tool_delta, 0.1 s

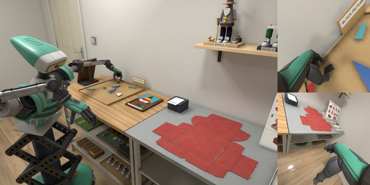R -286 499 826, 0 100 0, 100 0 -8, 96, tips 15 -12 123, 21 106 124, 4 106 125, -13 107 122, -28 104 102. L -238 675 1944, -2 100 1, -87 -2 -49, 23, tips 15 -20 124, 15 -74 125, 7 -43 74, -10 -40 66, -22 -39 59. Base. Camera 725, -1 39 92, 100 3 0

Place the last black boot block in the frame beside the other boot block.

R500500500 L500500506501499500500t500500500i500500500m499500500l501500499 B500500500
